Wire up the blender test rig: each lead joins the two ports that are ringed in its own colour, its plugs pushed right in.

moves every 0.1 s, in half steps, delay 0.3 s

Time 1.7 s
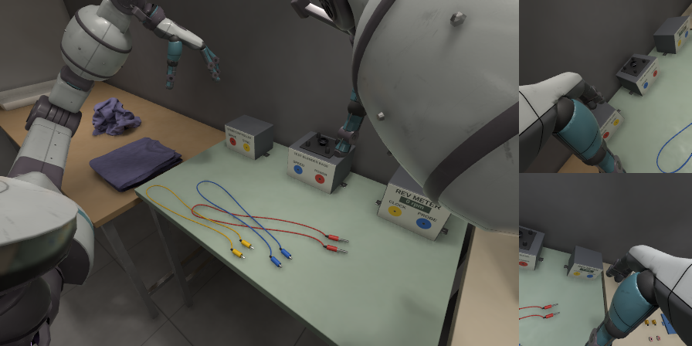C538 R546555344500600500590500545119t521486652i530630654m506630655e545542226 L447562450501600500411501455119t521514652i530370654m506370654e342586432

hold
Li499500500m500502500
Li497500500m500524498
Li494500500m500554482
Li493500499m502567454
Lm503550448
Lm502522462
Lm501506484
Lm500502492
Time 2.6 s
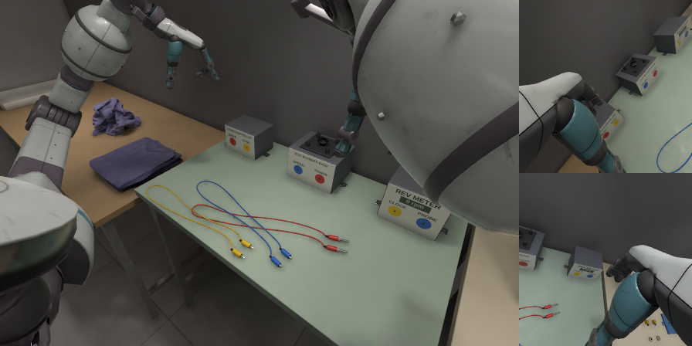C538 R546555344500600500590500545119t521486652i530630654m506630655e545542226 L447562450501600500411501455087t521514652i523373654m507440614e342586432

Li499501500m500501494
L500498500t500497501i499504500
L500494500t500493501i500507500
L500494500t500490501i500507499
L500496500t500489501i500507499
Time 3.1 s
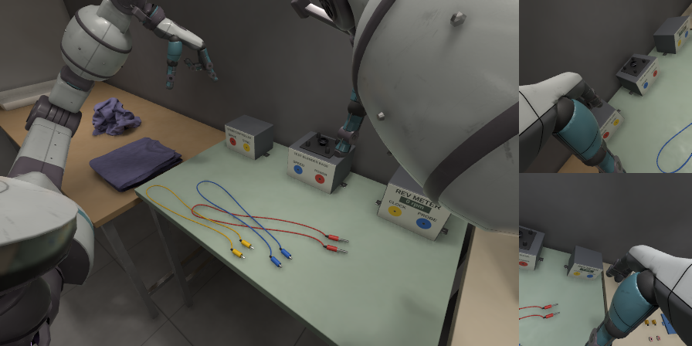C538 R546555344500600500590500545119t521486652i530630654m506630655e545542226 L447562450501600500411501455081t521513652i521379655m508446594e342586432

Lt500490500i500507499
Lt500489500i500508500
Lt500489500i500510496
Lt500490499i501511491
Lt500490493i502510485
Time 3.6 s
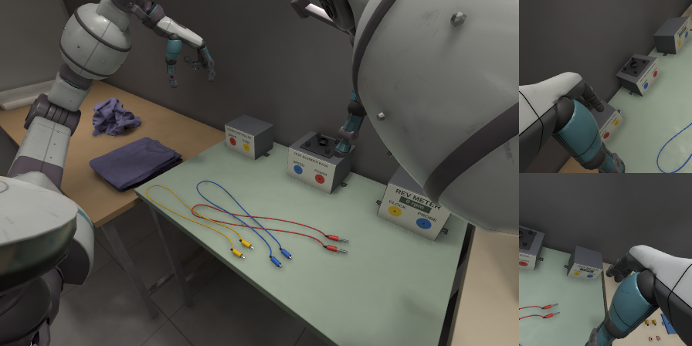C538 R546555344500600500590500545119t521486652i530630654m506630655e545542226 L447562450501600500411501455059t522497653i522391655m508446593e342585432

Lt501489486i502509484
Lt502490483i502509490 B500499501
Lt502494487i502510495 B499496503
Lt501494492i501510499 B498492506
Lt500492497i501506500 B498488510
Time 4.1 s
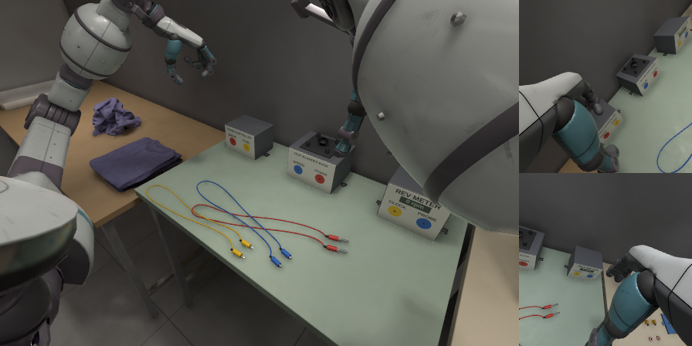C538 R546555344500600500590500545119t521486652i530630654m506630655e545542226 L447562450501600500411501455032t523480641i524408636m508446593e342585432

Lt500490498i501505500 B497483513
Lt500492500 B496479516
Lt500497500i500502500 B495475519
Lt500499500 B495472522
Lt500499500 B495469525
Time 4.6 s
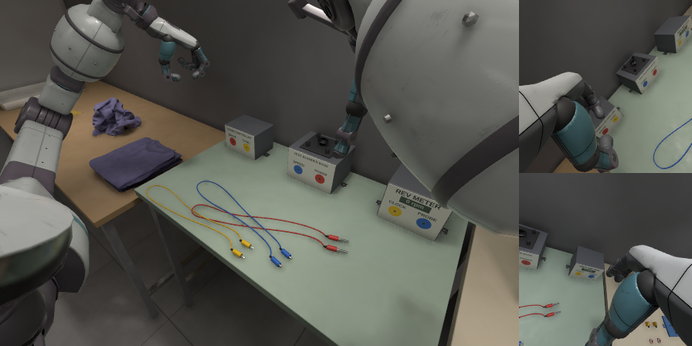C538 R544555344500600500588500548119t521486652i530630654m506630655e548542225 L442562445501600500412501452015t524468633i526419635m508446593e337585423

Lt500501499i500501499 B495466527
Lt501496498i501505498m500500497 B494464529
Lt500498500i500500499m500499500 B494462530
Lt500497500i500502500m500500499 B493461531
Lt500500501i500497501m500500502 B493460532
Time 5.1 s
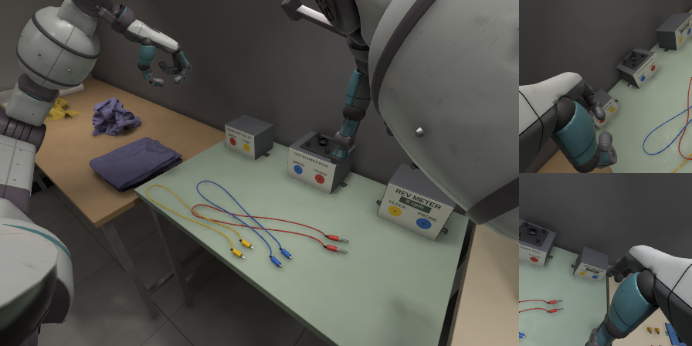C538 R542555341500600500583500556119t521486652i530630654m506630655e556542224 L431562433501600500417501444013t524466633i526420635m508446593e328586402

Lm500500501 B493459532
B494459532
B494460532
Li499500500 B493461531
B493462530
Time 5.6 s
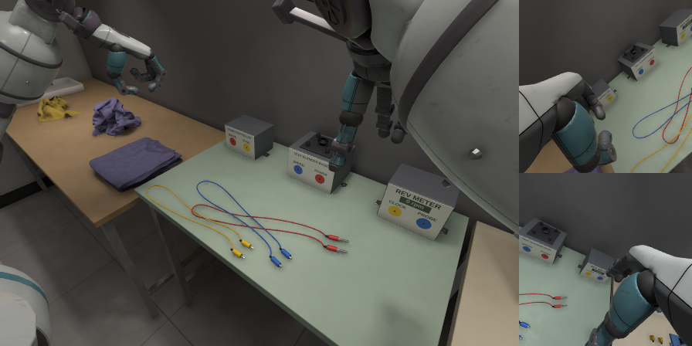C538 R539555338500600500576500565119t521486652i530630654m506630655e566542223 L418562417501600500424501435011t524464633i526419635m508446593e320586374

B494464528
B495467526
B495470524
B495473522
B495476519
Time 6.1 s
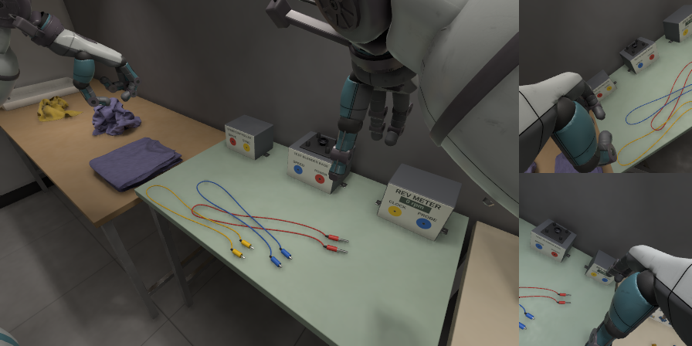C538 R536554334500600500569500572119t521486652i530630654m506630655e575542223 L408561400501600500431501428012t524465633i526419635m508446593e315586348

B496480516
B497484512
B498488509
B499492506
hold
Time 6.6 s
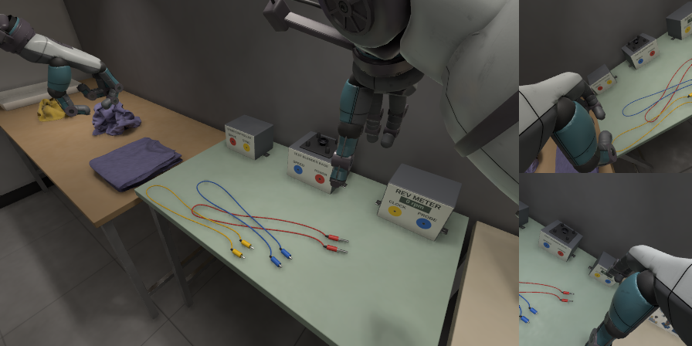C538 R535554332500600500564500577119t521486652i530630654m506630655e581542224 L403561389501600500436501423012t524465633i526419635m508446593e313586331

hold
hold
R507496495 L498496502
R520492486500502500500 L500492500
R540488470500508500500
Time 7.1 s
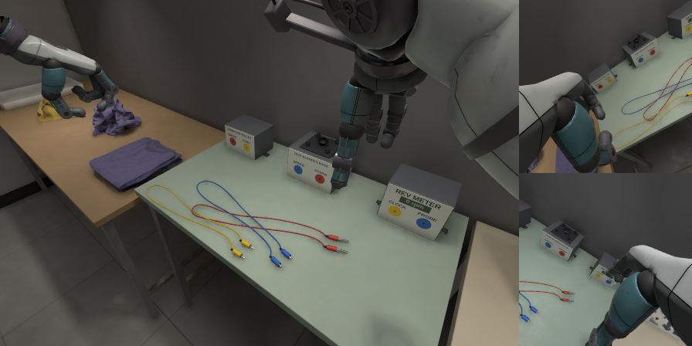C538 R535555332500600500564500577119t521486652i530630654m506630655e582542224 L402562388501600500437501423012t524465633i526419635m508446593e313585328

R553488460500512500500
R566490451500514500500e523504444
R572496448500516500500e523504436
R577498444500518500500
R579500443500518500500
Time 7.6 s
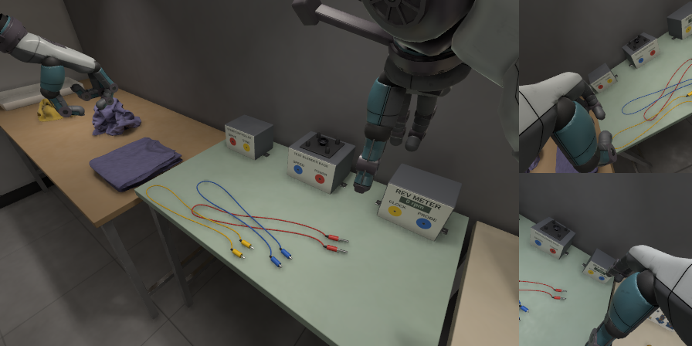C538 R545552324500600500569500573119t521486652i530630654m506630655e586543216 L402561388501600500437501423012t524465633i526419635m508446593e313584328

R581500443498518500500
R581502443498520500500e519514440
R577502444498520500500e515510441
R575502444500518498500e513510439
R575504444500518498500
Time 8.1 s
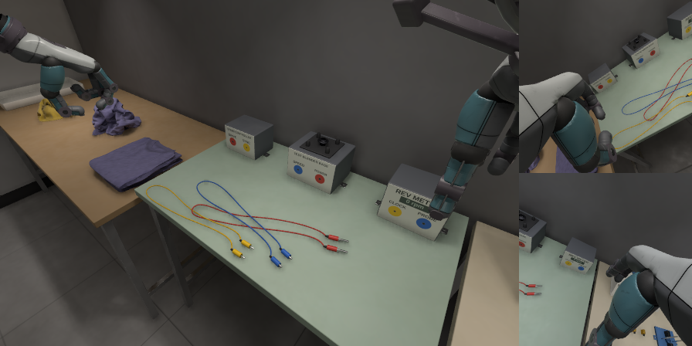C538 R565552310500600500580500560119t521486652i530630654m506630655e592547200 L402561388501600500437501423012t524465633i526419635m508446593e313585328

R579504443500518500500
R579506443498518500500
R581506443498518500500e508516447
R579506445498520500500e506514448
R577502444500520498500e504512450
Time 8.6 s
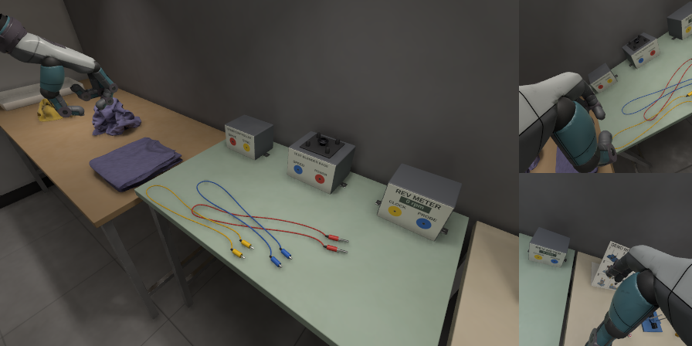C538 R585553295500600501588500547119t521486652i530630654m506630655e595551185 L402561388501600500437501423012t524465633i526419635m508446593e313585328

R571502446500518498500
R566504451500514500500
R557504460498512500500
R544504469498510498500
R526502481 L500500500
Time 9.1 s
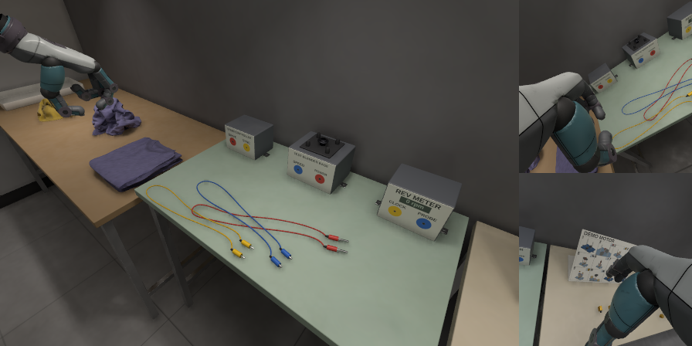C538 R604554281500600501595500532119t521486652i530630654m506630655e596556172 L402561388501600500437501423012t524465633i526419635m508446593e313584328

R515502490
R506500497500500500500
hold
R500500500
hold
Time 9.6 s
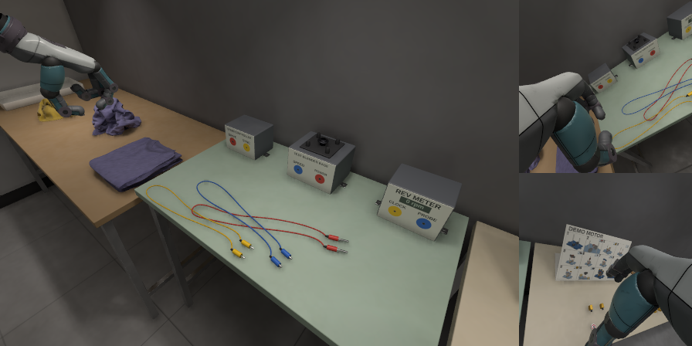C538 R611555276500600500596500528119t521486652i530630654m506630655e597558169 L402560388501600500437501423012t524465633i526419635m508446593e313584328

hold
L500502500
L500504502
L502506504498498498500
L501510506496496496500
L501514506494496495500
L503520508494496495500
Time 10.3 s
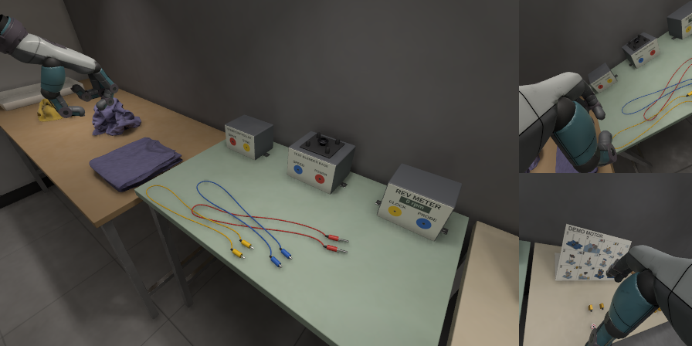C538 R611555276500600500596500528119t521486652i530630654m506630655e597558169 L402561388501600500437501422012t524465633i526419635m508446593e313585328

L505522509493494495500
L507526511491494493500
L509528513491494491500
L511534513491492491500e505530509
Re498494498 L515536514489492491500e507534513
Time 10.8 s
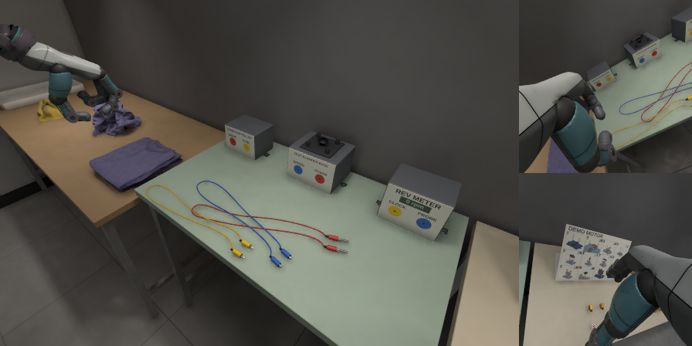C538 R611555276500600500596500528119t521486652i530630654m506630655e597558169 L404566390506600494441499420012t524465633i526419635m508446593e313589329

L518538514487492490500e513534514
L524540515487492490500e511532511
L528544515487492490500e515536514
L535544514485492490500e518538516
L539544515485492488500e522538519
